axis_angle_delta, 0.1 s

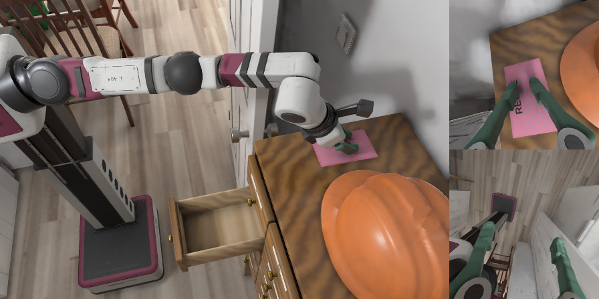R 270 -290 1381, 0 0 -100, 0 -100 0, 100. L 322 796 1275, 2 65 -76, 100 -3 0, 20. Camera 669 471 1863, -55 9 -83, 21 98 -3

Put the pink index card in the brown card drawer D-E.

right position: 0.0 0.3 0.0; rotation: -0.93 0.34 0.16 0.1
left position: 0.2 -1.0 -0.6; rotation: -0.99 0.12 0.02 1.8; gripper: 2.0
